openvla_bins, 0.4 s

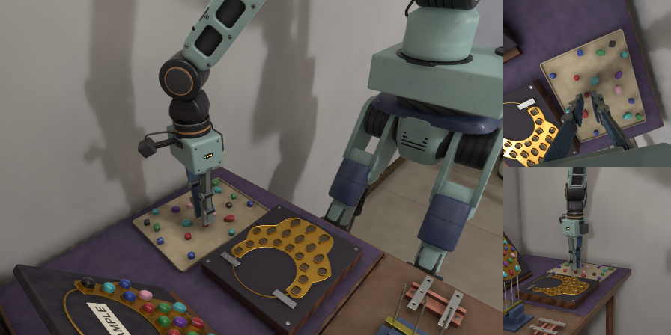R -97 88 704, 3 84 54, -59 -42 68, 19. Base. Camera 494, -3 -84 -54

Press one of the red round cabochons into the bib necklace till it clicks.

128 139 134 128 128 128 35 128 128 128
